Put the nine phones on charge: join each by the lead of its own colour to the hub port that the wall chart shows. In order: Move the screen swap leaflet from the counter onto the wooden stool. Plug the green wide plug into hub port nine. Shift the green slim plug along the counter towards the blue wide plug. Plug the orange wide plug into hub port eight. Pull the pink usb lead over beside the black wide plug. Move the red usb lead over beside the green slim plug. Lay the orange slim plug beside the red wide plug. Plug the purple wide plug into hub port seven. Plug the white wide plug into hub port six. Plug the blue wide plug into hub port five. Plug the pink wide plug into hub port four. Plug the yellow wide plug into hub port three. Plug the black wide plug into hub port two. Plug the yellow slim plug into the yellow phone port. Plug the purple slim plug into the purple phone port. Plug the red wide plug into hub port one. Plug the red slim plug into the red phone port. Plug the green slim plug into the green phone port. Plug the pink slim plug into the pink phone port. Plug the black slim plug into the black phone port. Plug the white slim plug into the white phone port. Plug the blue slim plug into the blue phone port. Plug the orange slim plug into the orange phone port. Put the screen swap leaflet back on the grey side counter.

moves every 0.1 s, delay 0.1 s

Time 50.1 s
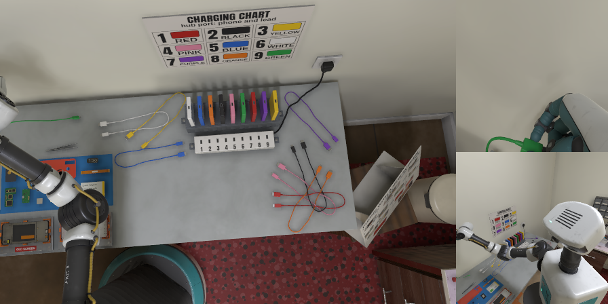C580 R335717325445583490473493596004t518533606i518560608m507545563r490543556l478542551e406729251

R492444496498493507500
R492445495498493507500
R492450488498493507500
R493458480498494507500
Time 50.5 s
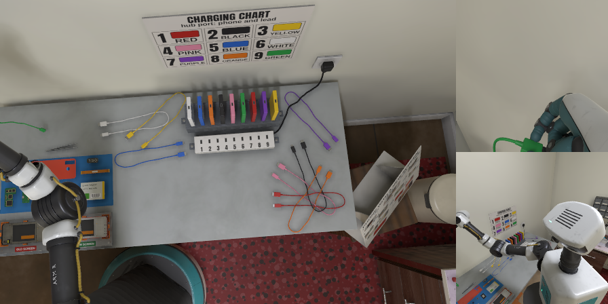C580 R331692322439577482464493593004t518533606i518560608m507545563r490543556l478542551e397715255

R494470470497494506500
R494479461497493506500
R496490457498493505500t500505497i501494497
R498498459498493503500t500506497i501493497
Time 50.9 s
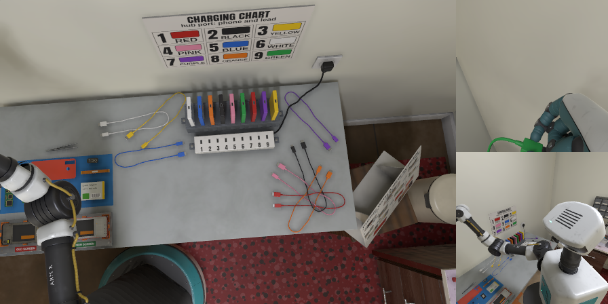C580 R327680308435571474456493590004t518533606i518560608m507545563r490543556l478542551e396711255

R500501467498495502500t500507496i501492496
R501502476498496502500t501509495i502491495
R502502488t501510495i502489495
R502502496t500506497i501493497
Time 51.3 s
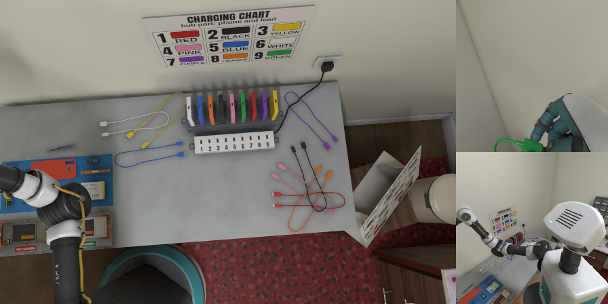C580 R325679295435569468451493587004t517533606i518560608m507545563r490543556l478542551e400717255

Rt500504498i501495498
hold
hold
hold
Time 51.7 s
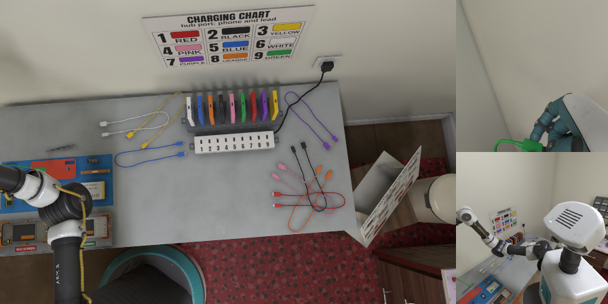C580 R325679294435568468450493587004t517533606i518560608m507545563r490543556l478542551e400717255

R504501501
hold
hold
hold
